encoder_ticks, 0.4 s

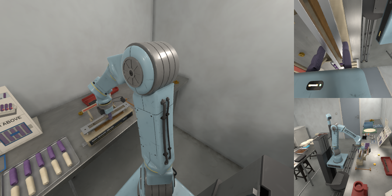R joints 45 9 44 122 -24 61 -103, 422 -33 99, 0 0 -100, -100 1 0, 47. Torso joints 401. Base. Camera -2 121 551, 53 -58 -62, -74 -68 0
2556,2148,2545,3431,1774,2743,882,47,401,0,0,2048

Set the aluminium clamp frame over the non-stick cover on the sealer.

2580,2157,2574,3440,1760,2729,899,38,401,0,0,2048
